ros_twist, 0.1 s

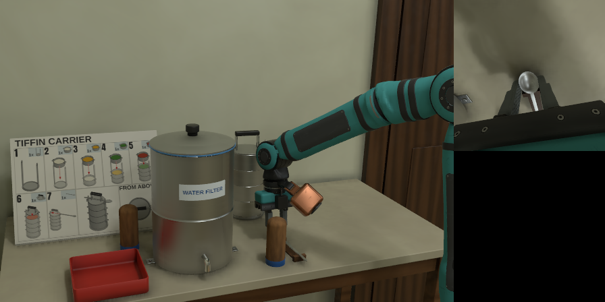R 513 298 23, -14 -2 -99, 14 -99 0, 31. Base. Camera -800 772 679, 93 -23 -29, -24 -97 2

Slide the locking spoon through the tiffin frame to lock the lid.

twist: {linear: {x: -0.002, y: 0.007, z: -0.001}, angular: {x: -0.02, y: 0.02, z: 0.00}}
gripper: {position: 0.020}
cmd_vel: {linear: {x: 0.000, y: 0.000}, angular: {z: 0.00}}
